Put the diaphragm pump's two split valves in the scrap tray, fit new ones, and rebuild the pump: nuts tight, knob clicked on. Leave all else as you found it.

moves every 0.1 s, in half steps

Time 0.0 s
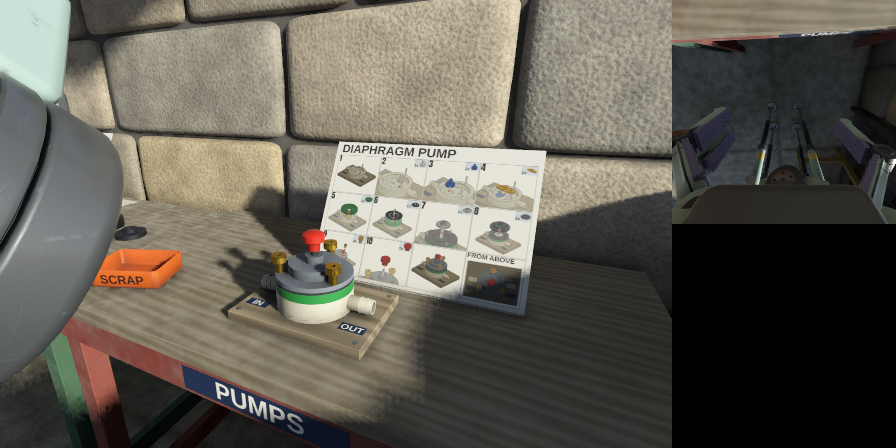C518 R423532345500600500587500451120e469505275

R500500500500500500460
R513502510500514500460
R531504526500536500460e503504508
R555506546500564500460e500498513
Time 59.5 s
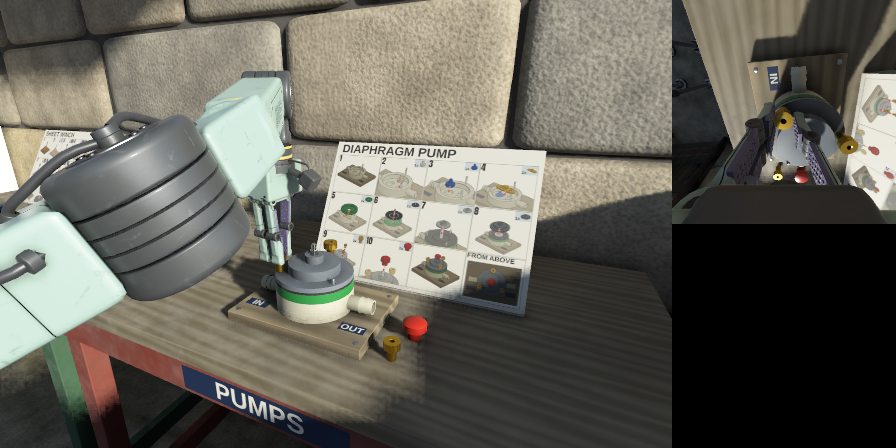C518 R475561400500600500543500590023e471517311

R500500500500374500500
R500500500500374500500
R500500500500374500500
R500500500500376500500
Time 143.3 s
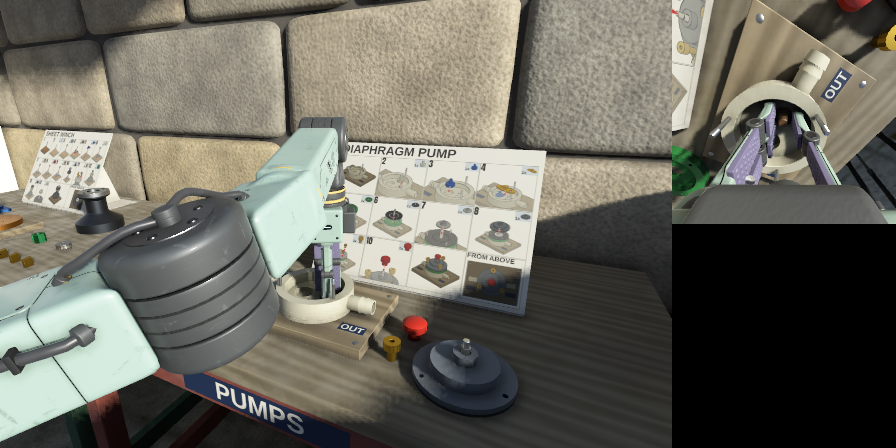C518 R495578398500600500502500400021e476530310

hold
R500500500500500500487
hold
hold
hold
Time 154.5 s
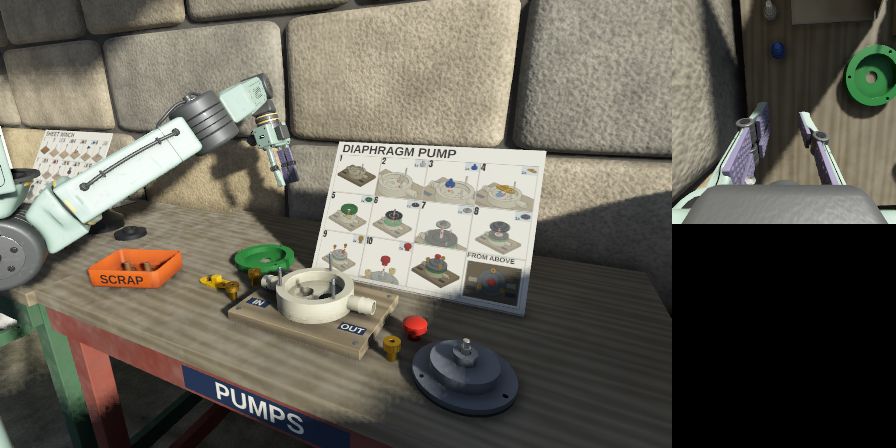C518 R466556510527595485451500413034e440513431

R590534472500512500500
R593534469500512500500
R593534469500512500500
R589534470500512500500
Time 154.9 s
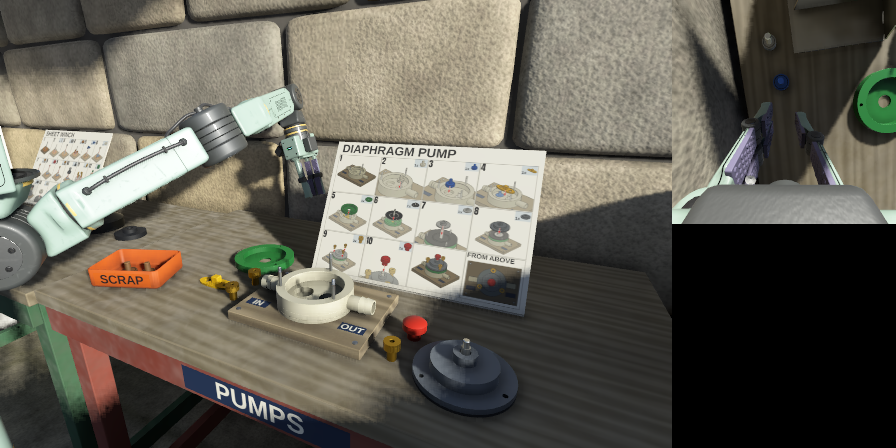C518 R485563504525595482443500418029e444518429

R590534469502512499500
R590534469502510499500
R585530468499506498500
R579528470
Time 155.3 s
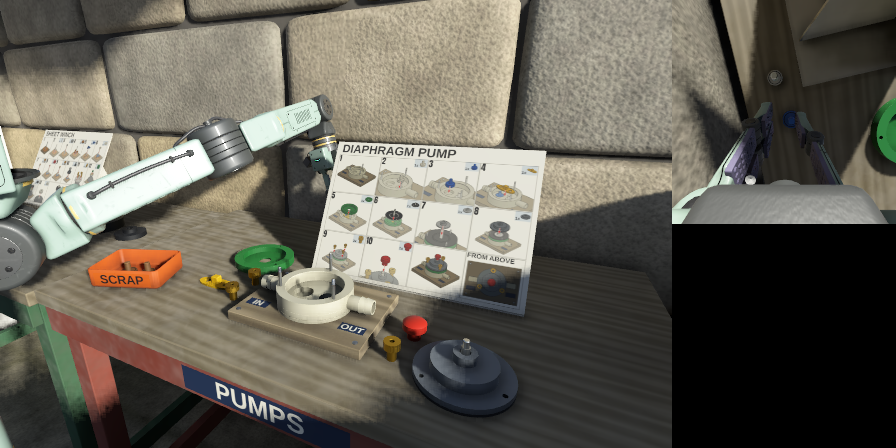C518 R503569497524595481437500422029e446524431

R562522476
R545514482502500499500
R531510488
R524508491
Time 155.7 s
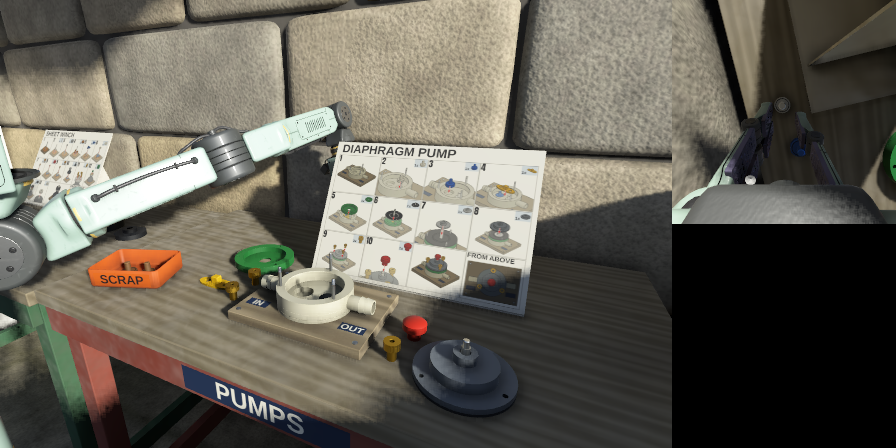C518 R514573493524595481437500422029e446528433

R513504494
hold
hold
hold
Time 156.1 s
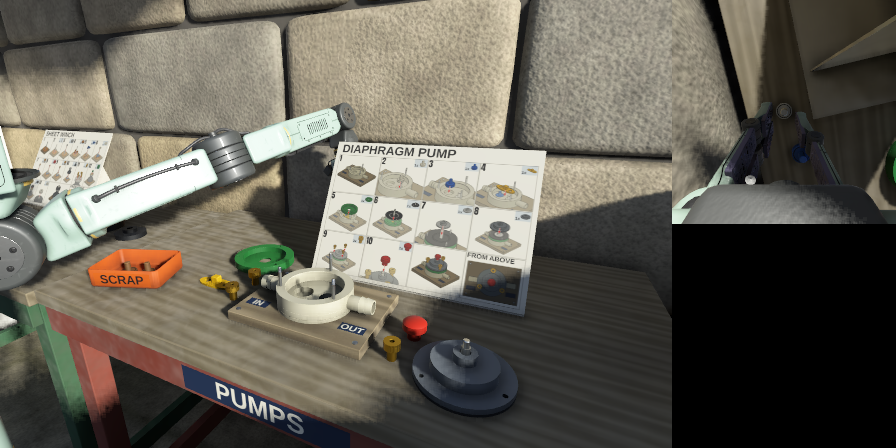C518 R516574492524595481437500422029e446529433

R505518496
R509536493
R511540491
R506532495
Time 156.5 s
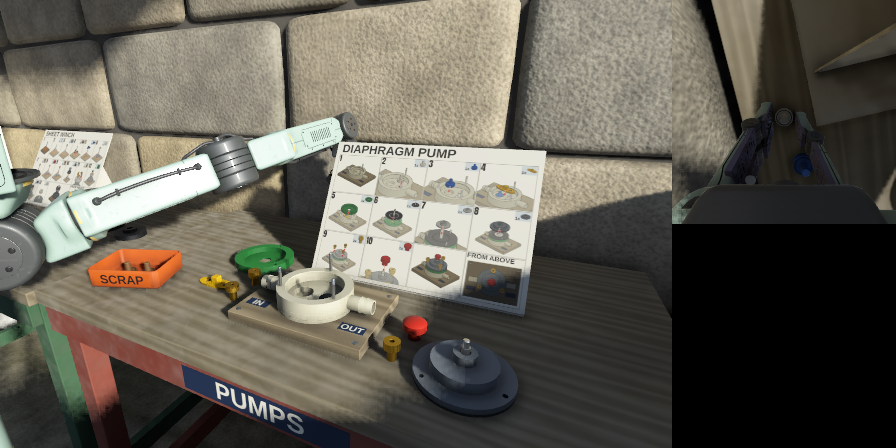C518 R517580491524595481437500422029e448531431

R505520496
R505516496
R503510498
hold
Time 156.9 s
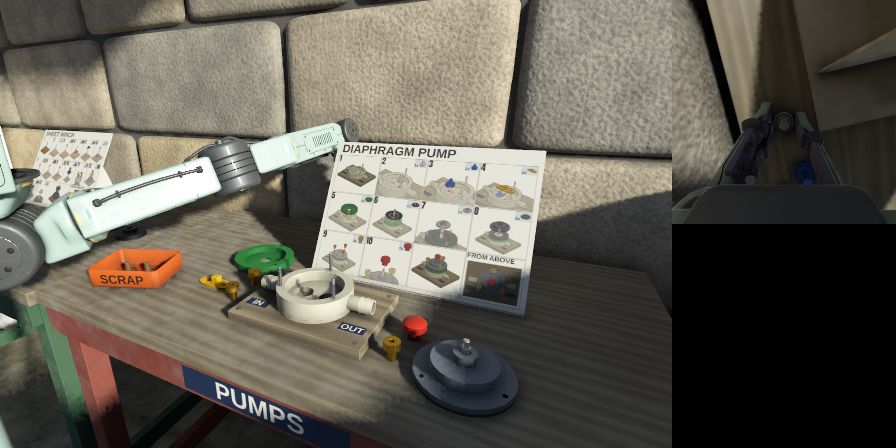C518 R518583490524595481437500422029e449533430

R500500500
hold
R500500500500500500479
hold
hold
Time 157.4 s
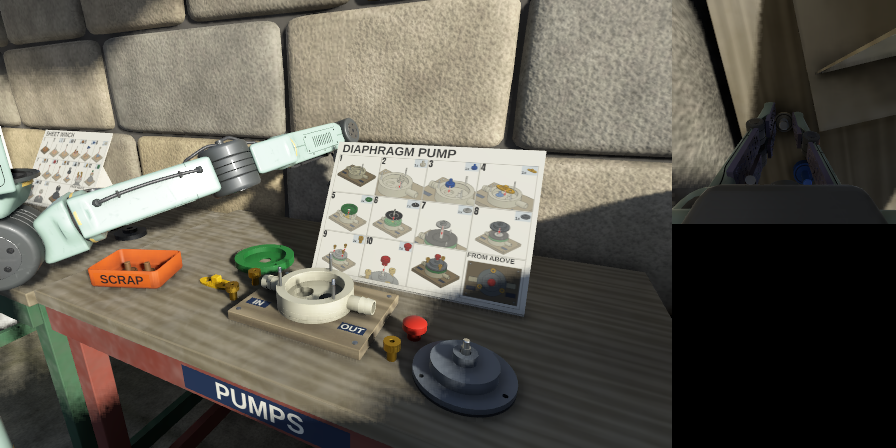C518 R518583490524595481437500422018e449533430

hold
hold
hold
R498498501
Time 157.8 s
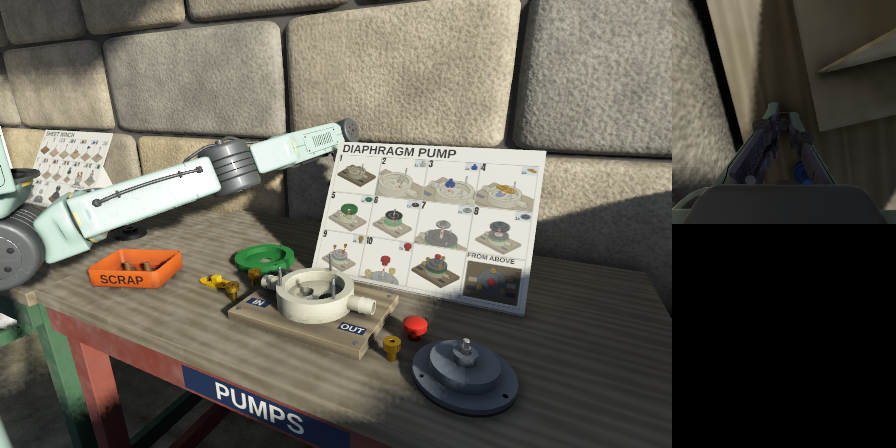C518 R518583490524595481437500422011e449533430

R495486504
R489472506
R472456510
R449450513
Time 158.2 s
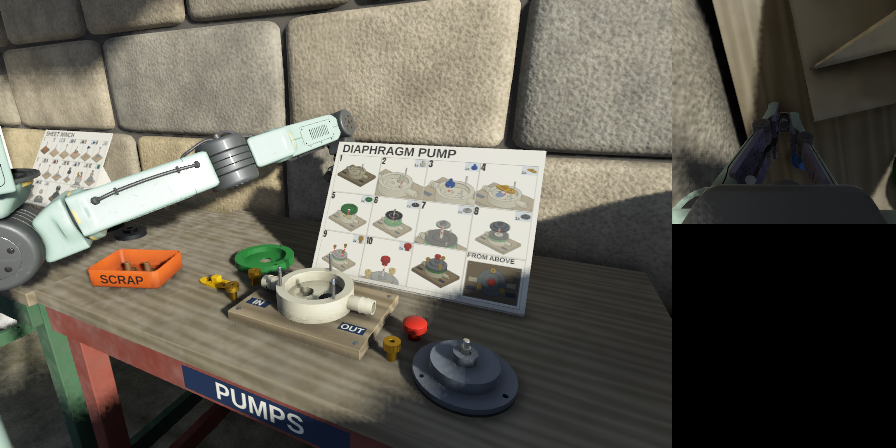C518 R514576492524595481437500422011e449530430

R420450512
R401458507
R398466487498496501500
R398472466500490503500
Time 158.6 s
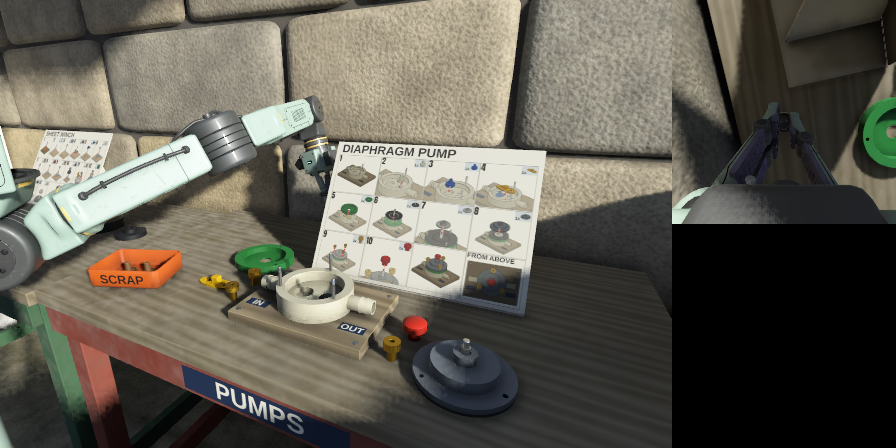C518 R494568492526595481439501421011e450520420

R412476438500486503500
R425480416498482504500e517468389
R441484404498480504500e518488385
R450486396500478503500e512492378
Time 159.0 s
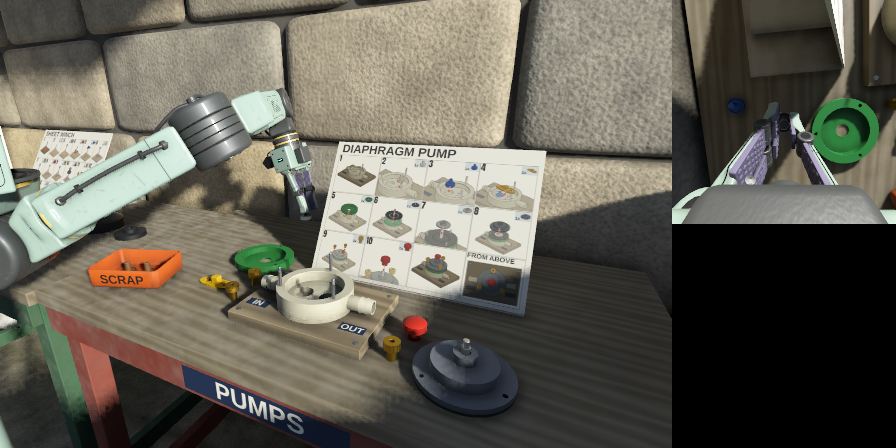C518 R479564475528595485450501413011e453513397

R464488391500478503500
R472488389498476501500
R480490385497474502500e500524375
R487490385497472502500e498542376
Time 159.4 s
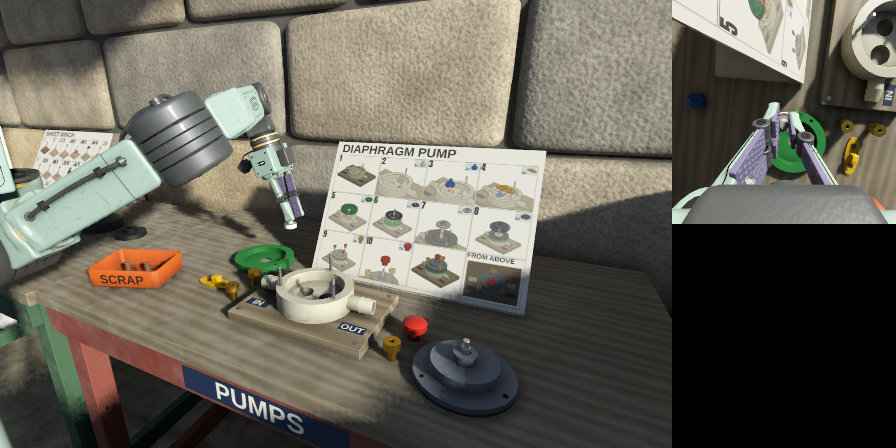C518 R473562452530595490467501406011e453513371

R498492386500472503500
R506490385498472501500e461516375
R514490383498472501500e451514378
R526492385498472501500
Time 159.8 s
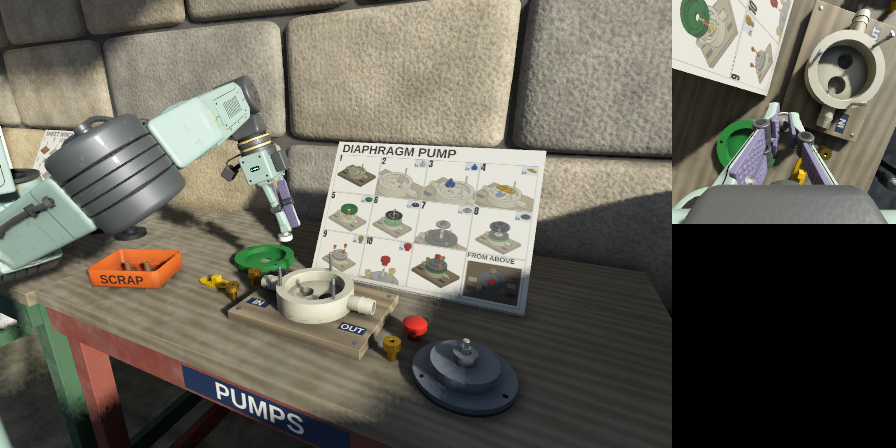C518 R475560428531595496486500401011e446518346

R540496393498474501500
R555498399498474501500
R568498409498476501500
R575502417500478500500
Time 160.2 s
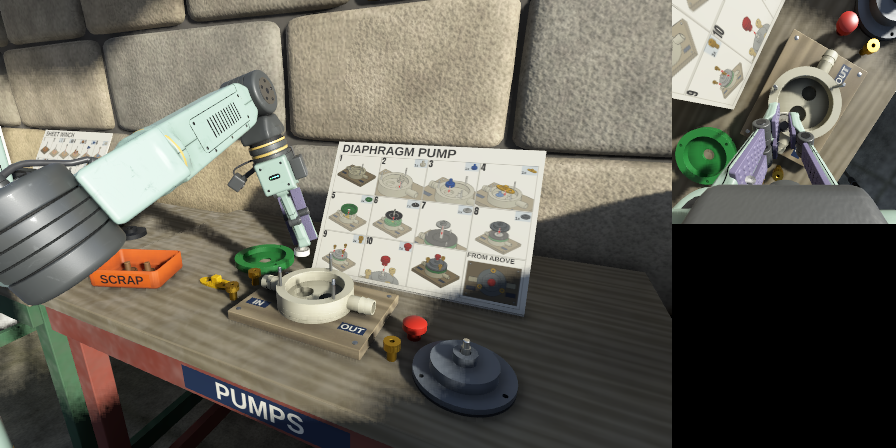C518 R486559408530595502505500400011e437527328

R568518428500482500500
R552536446499486498500
R529550469499492498500
R513556487
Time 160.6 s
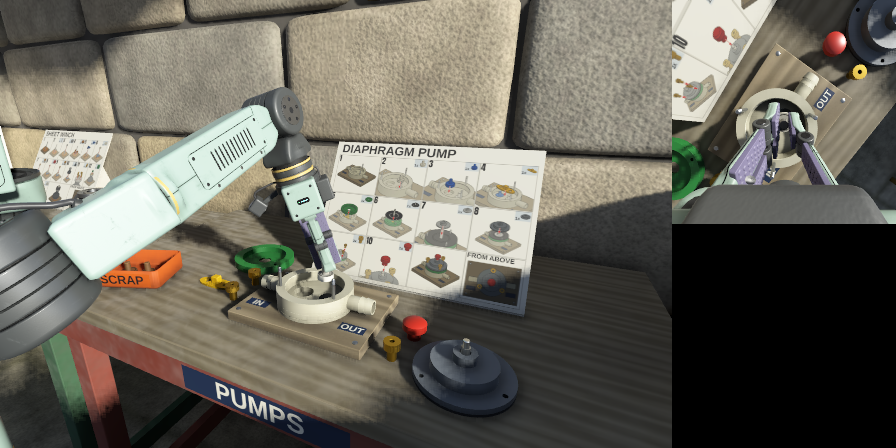C518 R495567398530595504514500401011e434535321

R502544499
R498528501
R500512500
R500506500
